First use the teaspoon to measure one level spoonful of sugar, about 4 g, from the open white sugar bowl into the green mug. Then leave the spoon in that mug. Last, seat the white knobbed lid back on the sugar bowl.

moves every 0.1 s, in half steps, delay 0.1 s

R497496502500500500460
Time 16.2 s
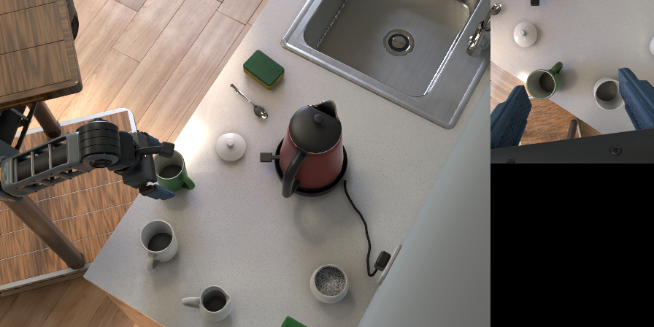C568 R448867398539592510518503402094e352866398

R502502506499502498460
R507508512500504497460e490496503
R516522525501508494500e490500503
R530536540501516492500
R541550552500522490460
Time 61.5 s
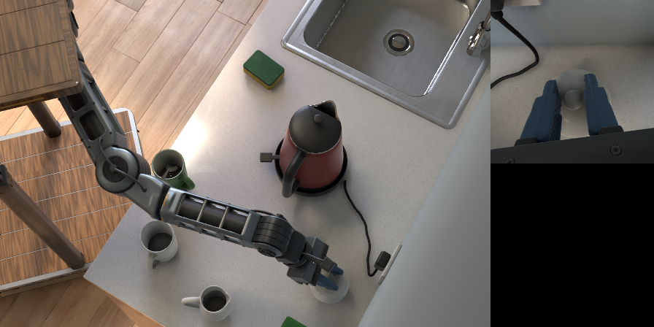C568 R538924354560576477464500407027e421887407

hold
hold
R497492502
R492486503
R488474504
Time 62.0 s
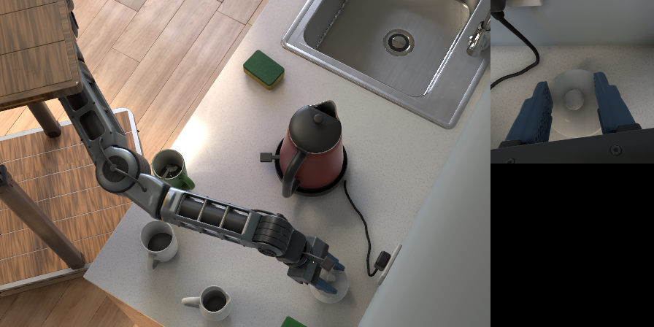C568 R538924354560576477464500407046e421886407

R480458507
R471442512
R459432518
R448426521
R446424521
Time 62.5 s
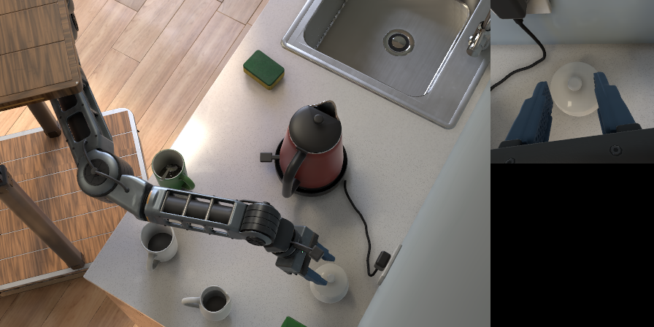C568 R531910357561576476464499407046e413882402

R454436519
R468456514
R482472509
hold
hold
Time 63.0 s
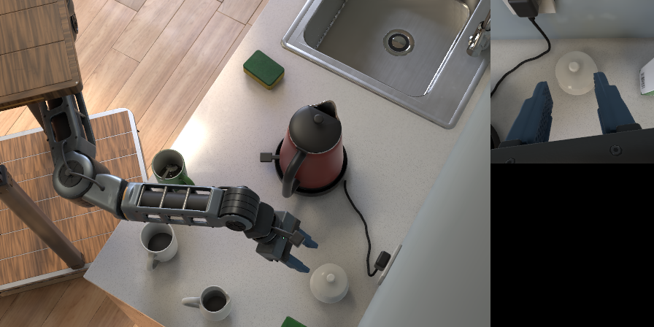C568 R522898360561576476464500407046e402876398

hold
R497496502
hold
hold
hold
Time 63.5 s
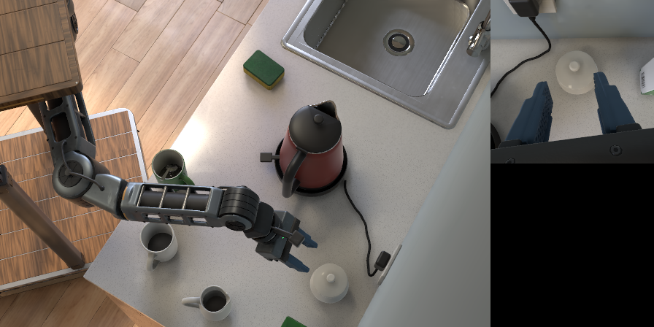C568 R522898360561576476464500407046e402875398

hold
hold
hold
hold
hold
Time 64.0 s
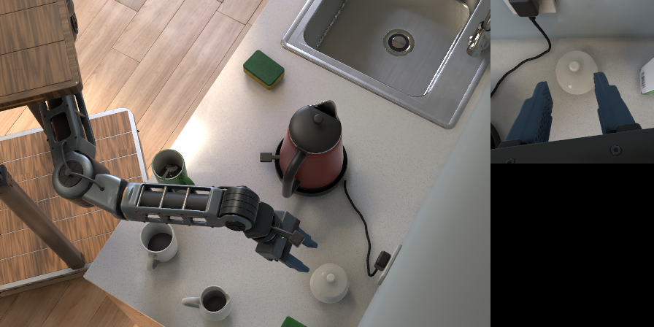C568 R522898360561576477464500407046e402875398

done
